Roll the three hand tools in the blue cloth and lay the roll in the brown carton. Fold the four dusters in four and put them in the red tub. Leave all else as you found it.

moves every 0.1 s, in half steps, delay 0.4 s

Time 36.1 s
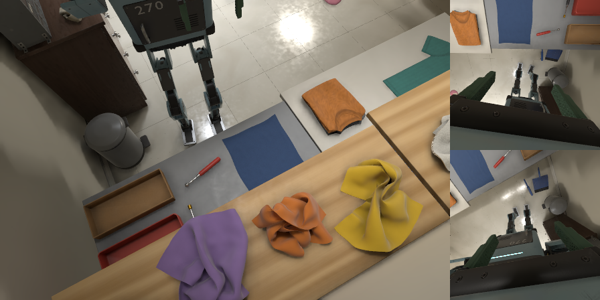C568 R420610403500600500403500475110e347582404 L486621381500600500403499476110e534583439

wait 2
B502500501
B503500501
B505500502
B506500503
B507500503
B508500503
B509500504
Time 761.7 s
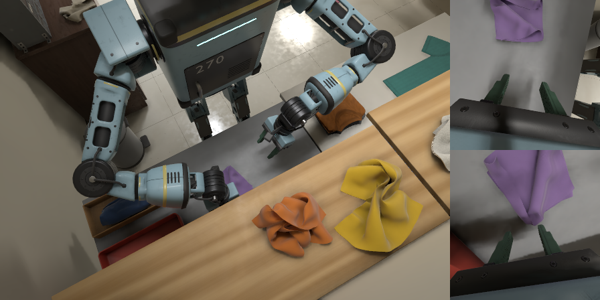C568 R488747296514598488591492541050e407668303 L523738346462590481452499588060e605676403

hold
hold
R502510501502500501508
R505518504503498503500
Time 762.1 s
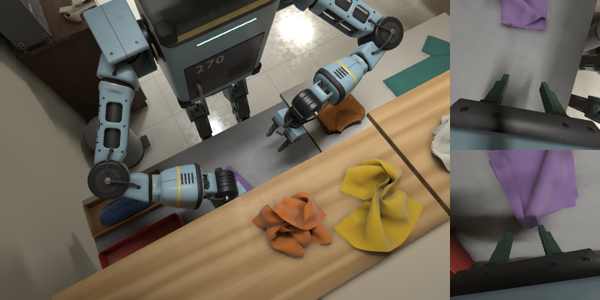C568 R492750296507599488584501555050e415668302 L531737351462591481447496585060e610673410

R506522505503496503500
R506522502503498503500 L500500500
R503522503504498501500
R503520503504496501500
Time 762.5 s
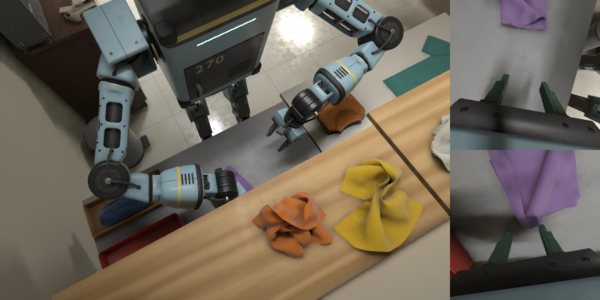C568 R491750295506599488584501555058e415669302 L531737351462591481448496585060e610673410

R502512501
R502504501
hold
hold
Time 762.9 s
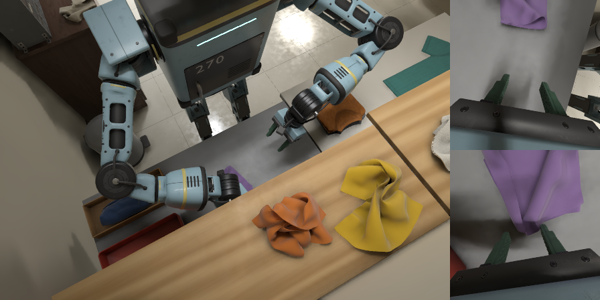C568 R493755296505599491583501556058e418671302 L531737351462591481448496585060e610673410

R500500500500500500495
hold
R500500500500500500495
hold
R500500500500500500495
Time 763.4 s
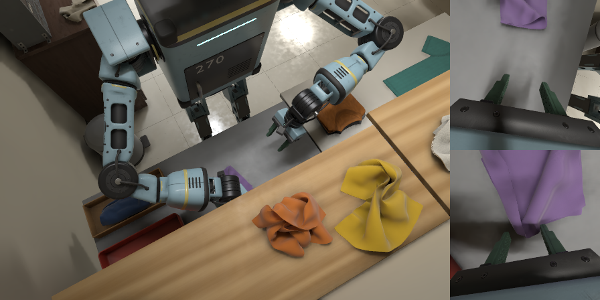C568 R493757297505600492582501558058e419672303 L531737351462591481448496585060e610673410

hold
R500500500500500500495
hold
R500500500500500500495
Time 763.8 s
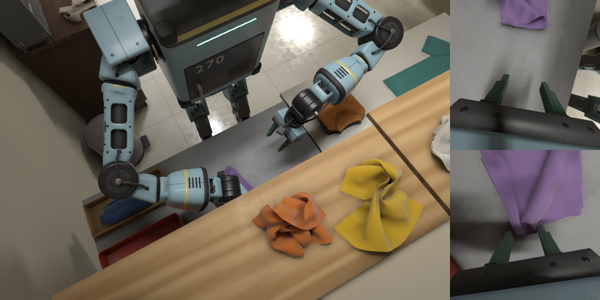C568 R493757297505600492582501558048e419672303 L531737351462591481448496585060e610673410

hold
R500500500500500500495
hold
R500500500500500500495
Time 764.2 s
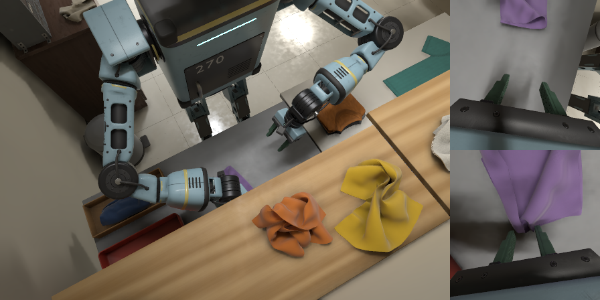C568 R493757297505600492582501558038e419672303 L531737351462591481448496585060e610673410

hold
R500500500500500500495
hold
R500500500500500500495
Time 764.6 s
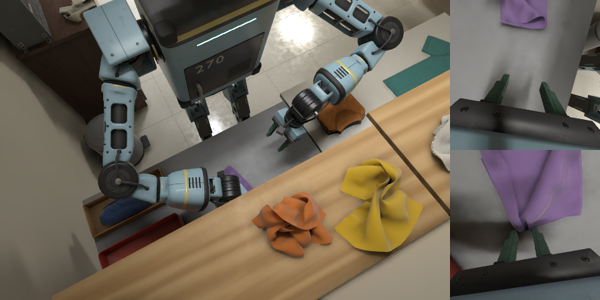C568 R493757297505600492582501558028e419672303 L531737351462591481448496585060e610673410

hold
R500500500500500500496
hold
R500500500500500500497
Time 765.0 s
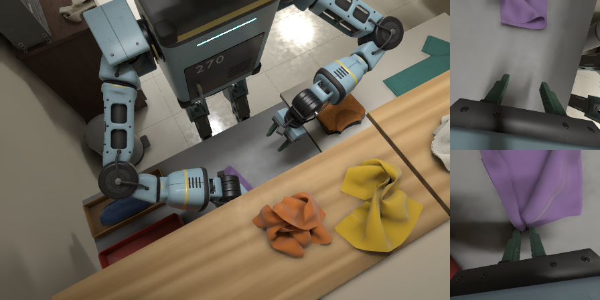C568 R493757297505600492582501558018e419672303 L531737351462591481448496585060e610673410

hold
R500500500500500500497
hold
hold
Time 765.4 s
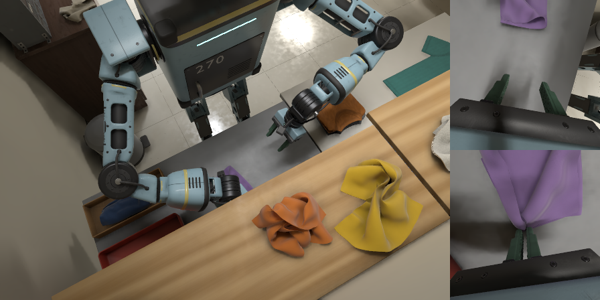C568 R493757297505600492582501558008e419672303 L531737351462591481448496585060e610673410

R500500500500500500505
hold
hold
hold
